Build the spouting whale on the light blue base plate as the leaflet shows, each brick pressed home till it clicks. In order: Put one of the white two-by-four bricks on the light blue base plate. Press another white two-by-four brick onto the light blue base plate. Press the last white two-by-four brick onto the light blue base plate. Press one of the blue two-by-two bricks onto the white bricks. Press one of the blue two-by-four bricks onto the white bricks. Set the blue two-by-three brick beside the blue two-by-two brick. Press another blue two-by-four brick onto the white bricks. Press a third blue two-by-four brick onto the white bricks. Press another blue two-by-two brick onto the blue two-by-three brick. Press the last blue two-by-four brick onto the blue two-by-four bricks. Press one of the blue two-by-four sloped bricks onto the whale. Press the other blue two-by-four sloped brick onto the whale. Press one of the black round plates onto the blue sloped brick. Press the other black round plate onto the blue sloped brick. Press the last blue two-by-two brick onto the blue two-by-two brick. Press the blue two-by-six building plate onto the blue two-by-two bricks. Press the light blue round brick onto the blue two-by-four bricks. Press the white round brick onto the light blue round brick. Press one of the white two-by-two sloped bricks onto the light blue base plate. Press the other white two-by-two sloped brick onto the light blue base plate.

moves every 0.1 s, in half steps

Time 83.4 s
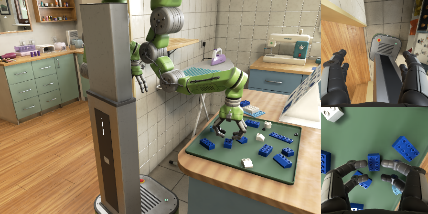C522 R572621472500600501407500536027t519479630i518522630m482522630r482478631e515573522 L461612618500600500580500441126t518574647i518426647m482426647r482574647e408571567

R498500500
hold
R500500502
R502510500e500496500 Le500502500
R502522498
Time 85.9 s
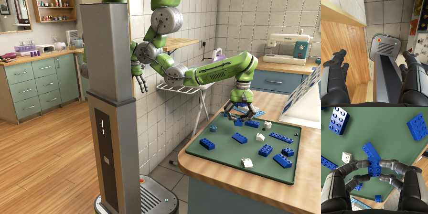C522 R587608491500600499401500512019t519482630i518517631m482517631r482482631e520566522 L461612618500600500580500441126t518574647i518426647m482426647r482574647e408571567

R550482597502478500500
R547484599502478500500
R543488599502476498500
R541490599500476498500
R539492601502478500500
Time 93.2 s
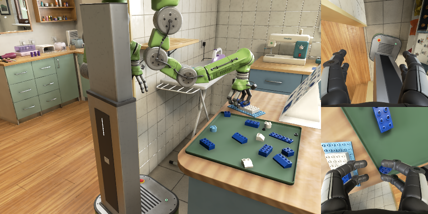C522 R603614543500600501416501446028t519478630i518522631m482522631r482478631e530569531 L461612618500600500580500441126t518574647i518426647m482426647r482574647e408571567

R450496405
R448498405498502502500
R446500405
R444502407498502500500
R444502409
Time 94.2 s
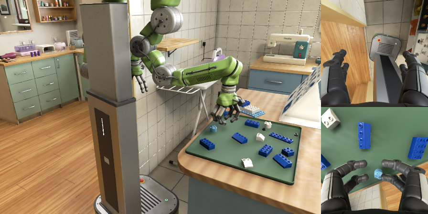C522 R574615495500600501414501449029t519478630i518522631m482522631r482478631e506567528 L461612618500600500580500441126t518574647i518426647m482426647r482574647e408571567

R434510416
R432512420498502500500
R432516426
R434520436498502502500
R443520455
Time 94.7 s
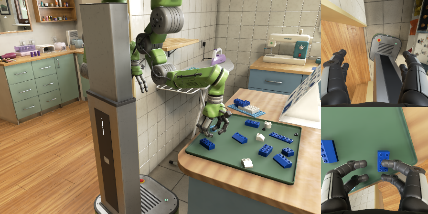C522 R554619473500600500413501451029t519478630i518522631m482522631r482478631e505567531 L461612618500600500580500441126t518574647i518426647m482426647r482574647e408571567

R459516471498502502500
R478510485
hold
hold
R500500502500500500500
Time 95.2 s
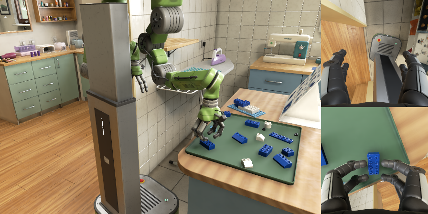C522 R550620470500600500413500452029t519478630i518522631m482522631r482478631e505567532 L461612618500600500580500441126t518574647i518426647m482426647r482574647e408571567

R500502502
R500512500
R502522500
R502522500
R500518502
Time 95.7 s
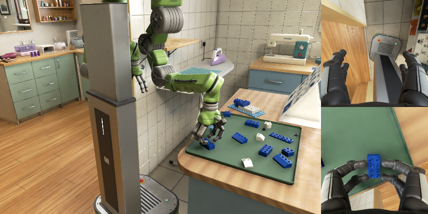C522 R550624470500600500413500452029t519478630i518522631m482522631r482478631e505569532 L461612618500600500580500441126t518574647i518426647m482426647r482574647e408571567

R500512502
R500508502t500503501i500497500m500497500r500503500
R500504500t500509501i500491500m500491500r500509500
R500502500t500501500i500498499m500498499r500502499
Rt500503498i500495497m500495497r500505497
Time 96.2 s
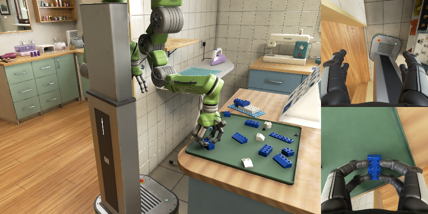C522 R550626470500600500412500452021t519482631i518519631m482517630r482483630e505570532 L461612618500600500580500441126t518574647i518426647m482426647r482574647e408571567

hold
Ri500495498
Rt500503498m500496498r500504498
Rt500504498i500494497m500495498r500505498
Ri500493497m500494498r500506498
R500500502t500505498i500492497m500493497r500507497
R502502502i500491496
Rt500506497m500492496r500509496
Ri500490495m500491496
R500502502t500507496i500489494m500490495r500510495
Ri500488494m500489495r500511495
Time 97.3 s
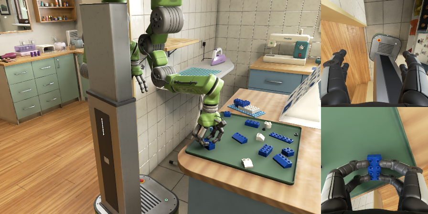C522 R550626471500600500413500452020t519482630i518518630m482517630r482483630e505570532 L461612618500600500580500441126t518574647i518426647m482426647r482574647e408571567

R500492502t500508496i500487494m500488494r500512494
R500474502i500486493
R512464512t500506497i500490496m500492496r500509496
R529466535500498500500
R547472557
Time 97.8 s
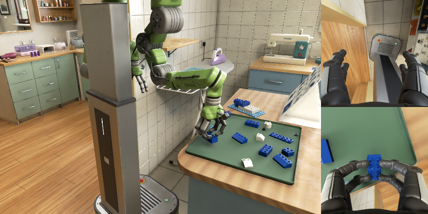C522 R555619476500600500413500451019t519482630i518518630m482516630r482483630e504568533 L461612618500600500580500441126t518574647i518426647m482426647r482574647e408571567

R560476574i500490494m500491495r500509495
R566478580502498500500t500507496i500488494m500489495r500511495
R568482580t500508496i500487493m500488494r500512494
R570486580502498500500t500509495i500486492m500487493r500513493
R570486582
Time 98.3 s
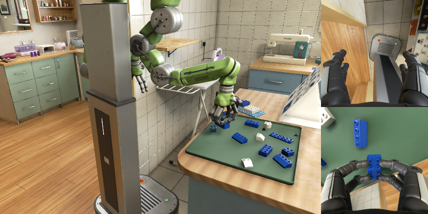C522 R571615495499600499414499449019t519482630i518518630m482516630r482483630e504567529 L461612618500600500580500441126t518574647i518426647m482426647r482574647e408571567

R568488582502498498500
R570490582
R570490582502498498500
R570490582502496498500
R570492582
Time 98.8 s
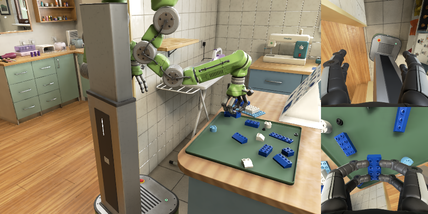C522 R590612518500600500415499447019t519482630i518518630m482516630r482483630e516568526 L461612618500600500580500441126t518574647i518426647m482426647r482574647e408571567

R570494582e564492508 Le500502500
R570496582500498500500
R570496582
R570498582502498498500
R570498582
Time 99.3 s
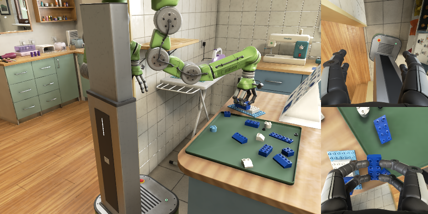C522 R611611542499600499416499446019t519482630i518518630m482516630r482483630e535566531 L461612618500600500580500441126t518574647i518426647m482426647r482574647e408571567

R568500580502498498500
R562504576502496498500
R552508561
R541508547
R525506529
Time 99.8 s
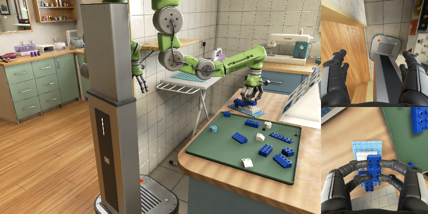C522 R625613560499600500417499444019t519482630i518518630m482516630r482483630e552562539 L461612618500600500580500441126t518574647i518426647m482426647r482574647e408571567

hold
Rt500507496i500488494m500490494r500511494
R498498498t500506497i500490495m500492496r500509495
hold
R498504500
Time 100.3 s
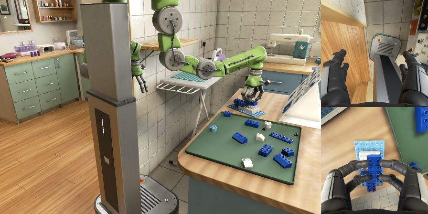C522 R626614560500600500417500444019t519482630i518518630m482516630r482483630e553562539 L461612618500600500580500441126t518574647i518426647m482426647r482574647e408571567

R496516500
R494522500
R496518500
R498512500500498498500
R498508500
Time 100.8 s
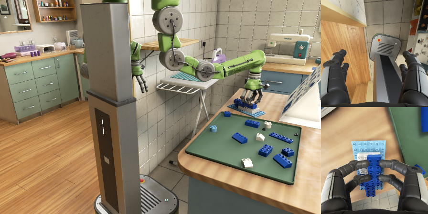C522 R626619560500600500417500444019t519482630i518518630m482516630r482483630e552565539 L461612618500600500580500441126t518574647i518426647m482426647r482574647e408571567

R498506500500500500500
R498506502
hold
R498502500
hold
R496502500m500491495
Rt500507496i500488494m500490494r500511494
R496502498t500508496i500487493m500488494r500512493
R496508498t500509495i500486492m500488493r500513492
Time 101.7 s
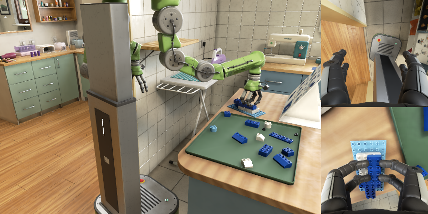C522 R625620560500600500417500444019t519482630i518518630m482516630r482483630e552565539 L461612618500600500580500441126t518574647i518426647m482426647r482574647e408571567

R496518498r500513493
R496526500i500486493
R496536500
R496546500
R496554498
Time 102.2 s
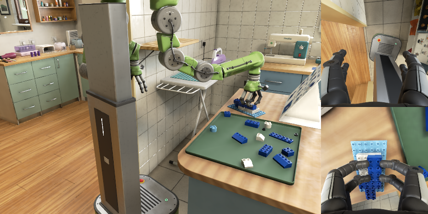C522 R626621560502600500417502444020t519483629i518519628m482518628r482484628e552566539 L460612618500600500580500441126t518574647i518426647m482426647r482574647e408571567

R496558498
R496558498
R496542498t500504499i500492499m500493499r500506499
R496514498t500500501i500499501m500499501r500500501
R496500498t500499501i500500501m500500501r500500501
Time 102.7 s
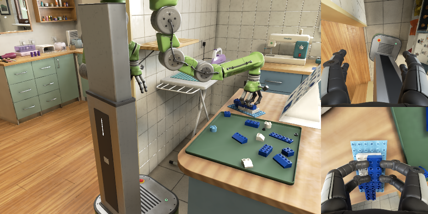C522 R626621560501600500417501444020t519482628i518519628m482517627r482484628e552566539 L460612618500600500580500441126t518574647i518426647m482426647r482574647e408571567

R496500498t500498500i500502500m500502500r500499500
Rt500497500i500502500m500503500r500497500
Rt500496500i500503500m500503500r500496500
Rt500495501i500505501m500503500r500495501
R498498500t500495501r500495501
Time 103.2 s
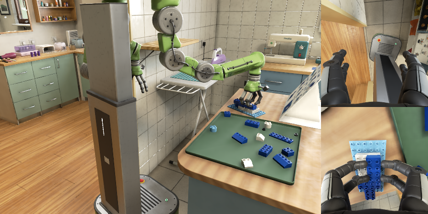C522 R625621560500600500417500444026t519479628i518521628m482520627r482481628e552566539 L461612618500600500580500441126t518574647i518426647m482426647r482574647e408571567

Ri500501500m500501500
Rt500499501i500500501m500501501r500497501
hold
Ri500501501m500502502r500499501
R498490500t500502501i500501501m500502502r500499501
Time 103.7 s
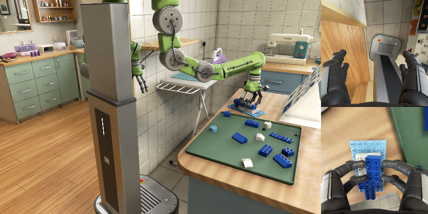C522 R625621560500600500417500444033t519475630i518524629m482523629r482476629e552566539 L461612618500600500580500441126t518574647i518426647m482426647r482574647e408571567

R500476500t500504500i500497500m500498501r500503500
R502470502t500502501i500499501m500499501r500501501
R504472502t500502500i500498500m500498500r500502500
R504480502t500505498i500493497m500493497r500507497
Rt500501500i500498500m500498500r500502500
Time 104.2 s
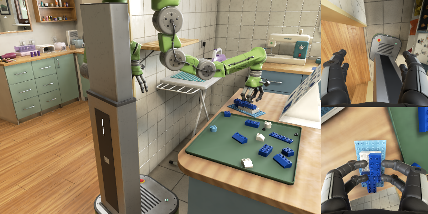C522 R626615561500600500417500444025t519480630i518521629m482520629r482479629e553563540 L461612618500600500580500441126t518574647i518426647m482426647r482574647e408571567

Rt500498501i500501502m500502502r500499502
Rm500504502r500497502
R498498500i500502501
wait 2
R496498500
hold
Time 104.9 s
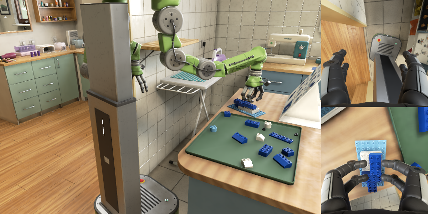C522 R627615561500600500417500444028t519478631i518522631m482522630r482478630e553563540 L461612618500600500580500441126t518574647i518426647m482426647r482574647e408571567

hold
hold
R498510498
R498522498
R498522500
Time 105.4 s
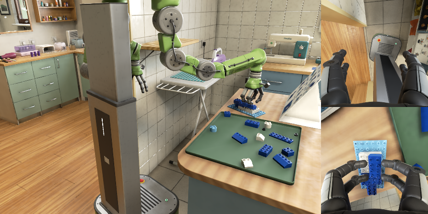C522 R626618561500600500417500444028t519478631i518522631m482522630r482478630e553564540 L461612618500600500580500441126t518574647i518426647m482426647r482574647e408571567

R498514500
R498510500
R498508500t500504500i500497500m500497500r500503500
Rt500506500i500492500m500492500r500508500
R498502500i500501500m500490500r500507500
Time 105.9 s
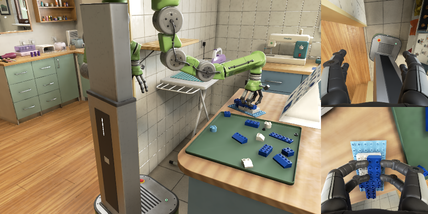C522 R626620561500600500417500444023t519481631i518520631m482520631r482482631e553565540 L461612618500600500580500441126t518574647i518426647m482426647r482574647e408571567

Rt500499500i500502500m500501500
Rt500502498i500494497m500494496r500505497
Rt500505497i500487495m500488493r500510494
Rt500508495i500483492m500484491r500514491
R498496498
